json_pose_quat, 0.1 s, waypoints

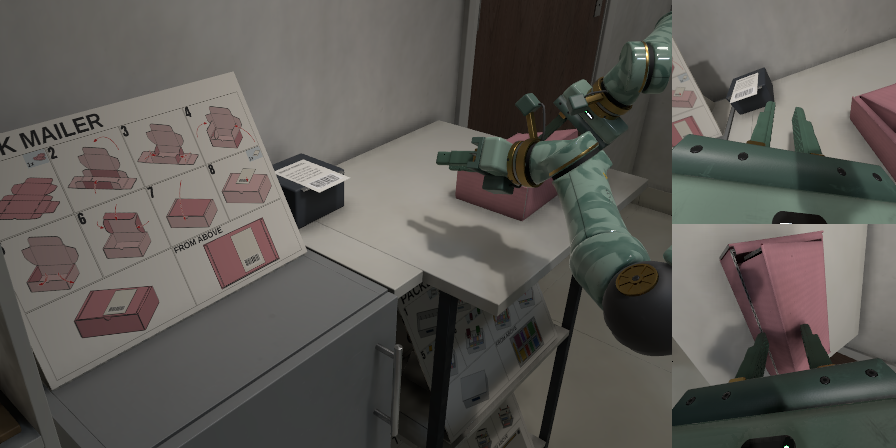R 522 5 97, 58 -1 -81, 81 -2 58, 43. L 595 222 128, 96 -7 -27, -21 -84 -50, 24. Base. Camera 110 1054 542, 57 -66 -49, -76 -66 -1
{"right": {"position": [0.522, 0.005, 0.097], "rotation": [0.219, 0.682, 0.664, 0.214], "gripper": 0.043}, "left": {"position": [0.595, 0.222, 0.128], "rotation": [0.141, -0.760, 0.245, -0.585], "gripper": 0.024}, "base": [0.000, 0.000, 0.000]}

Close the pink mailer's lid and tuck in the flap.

{"right": {"position": [0.511, 0.005, 0.093], "rotation": [0.111, 0.709, 0.689, 0.105], "gripper": 0.054}, "left": {"position": [0.621, 0.247, 0.130], "rotation": [0.175, -0.750, 0.320, -0.552]}, "base": [0.000, 0.000, 0.001]}
